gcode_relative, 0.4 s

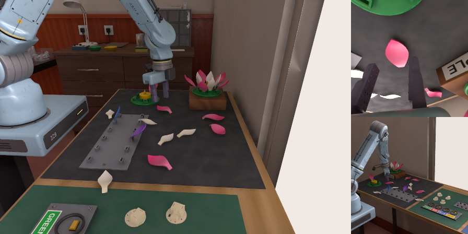R 519 117 50, 7 -6 -100, 59 80 0, 45. Camera 609 -618 324, -6 90 -44, 100 7 0

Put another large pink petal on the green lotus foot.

G91 G1 X8.2 Y-6.6 Z-27.3 A0.0 B0.0 C-2.1 S45.0
